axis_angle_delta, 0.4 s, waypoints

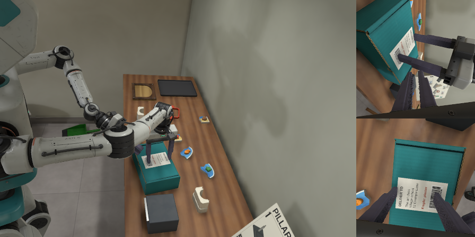R 603 -152 87, 3 -1 -100, -98 21 -3, 85. L 515 -125 145, 51 -77 -38, 48 -11 87, 13. Base. Camera 119 -887 955, 49 65 -59, 84 -52 13

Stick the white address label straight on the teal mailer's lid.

right position: 0.0 -0.9 4.4; rotation: -0.31 0.91 0.28 0.1; gripper: 12.5
left position: 0.0 2.5 3.1; rotation: 0.03 1.00 0.02 0.2; gripper: 5.3
base: 0.0 0.0 0.0
